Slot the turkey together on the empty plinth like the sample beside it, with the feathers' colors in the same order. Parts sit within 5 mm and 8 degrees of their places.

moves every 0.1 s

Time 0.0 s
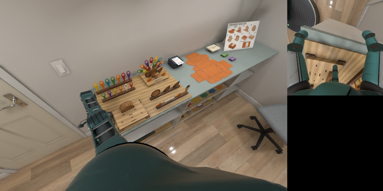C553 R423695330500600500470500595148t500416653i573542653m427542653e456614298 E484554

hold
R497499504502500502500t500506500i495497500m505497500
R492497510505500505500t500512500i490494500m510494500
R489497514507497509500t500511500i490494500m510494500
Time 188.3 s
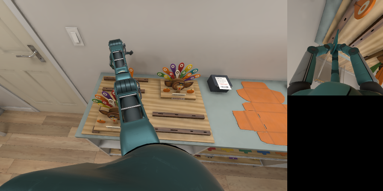C553 R451634409475596511495510401004t500486653i508504653m493504653e483590322 E520554

R501483500500501501500t500515492i483490488m516491488
R509484498499502504500t500526484i469482474m529483474
R520488496497503509500t500533477i462478462m536479463
R532495492497505514500i464479463
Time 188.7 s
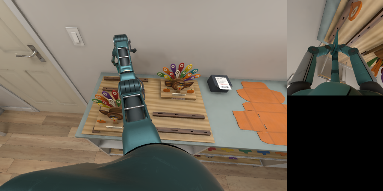C553 R457627408466594510490507401000t500489652i505503652m495503651e487591323 E520554

R542500486497506519500t500531478m534480465
R548502476497505522500
R549501467497504522500
R546500459499502520500
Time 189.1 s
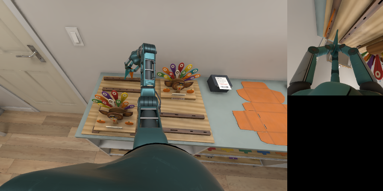C553 R477628396440579510482498402000t500489652i505503651m495503651e505609316 E520554

R540498453500500518500
R533496449501499516500
R528496446502497514500
R522496444502496512500
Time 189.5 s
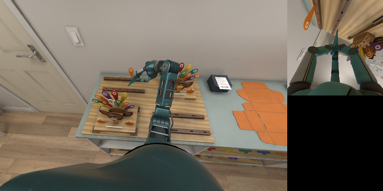C553 R489626377425565511483497401000t500489652i505503651m495503651e518626301 E520554

R517496443502496510500
R511497445502495508500
R505499449502495507500
R500501456502496505500
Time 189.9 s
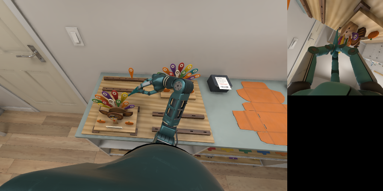C553 R495624353417555509489499401000t500489652i505503651m495503651e523637285 E520554

R497503466502497503500
R495505478501497502500
R493506488
R495504495500499501500
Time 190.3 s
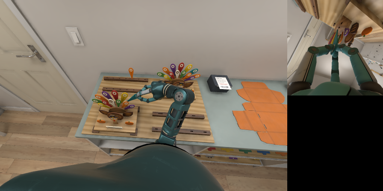C553 R493626342415552507492501400000t500489652i505503651m495503651e521641276 E520554

hold
hold
R500505499
R498510498
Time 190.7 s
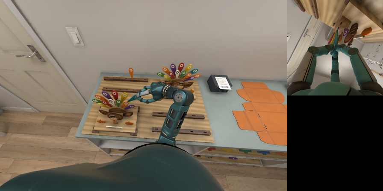C553 R493627341415551507493501400000t500489652i505503651m495503651e520642275 E520554

R496509499
R495506500
R495505501
R496505501
